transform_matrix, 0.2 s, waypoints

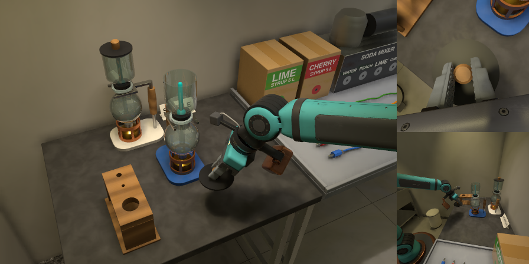R 594 155 148, 42 23 -88, 49 -87 0, 22. Camera 201 623 811, 53 -54 -66, -71 -70 0
matrix: 0.764 0.493 0.417 0.594 0.434 -0.870 0.234 0.155 0.478 0.003 -0.878 0.148; gripper: 0.022

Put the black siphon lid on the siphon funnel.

matrix: 0.762 0.492 0.422 0.607 0.432 -0.871 0.235 0.150 0.483 0.003 -0.876 0.217; gripper: 0.012
